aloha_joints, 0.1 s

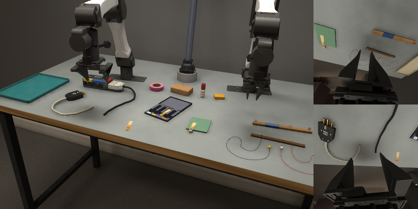R joints 1 24 74 81 90 -4, 398 -298 977, 2 0 -100, -8 100 0, 75. L joints 3 23 77 77 90 2, 404 278 973, 7 0 -100, 2 100 0, 27. Camera 1347 162 1391, -87 -20 -45, -23 97 1
[0.060, 0.393, 1.337, 1.345, 1.572, 0.039, 0.36, 0.015, 0.414, 1.297, 1.410, 1.573, -0.069, 1.00]

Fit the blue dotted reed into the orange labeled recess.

[0.196, 0.484, 1.266, 1.267, 1.593, 0.188, 0.36, 0.015, 0.414, 1.296, 1.410, 1.573, -0.069, 1.00]
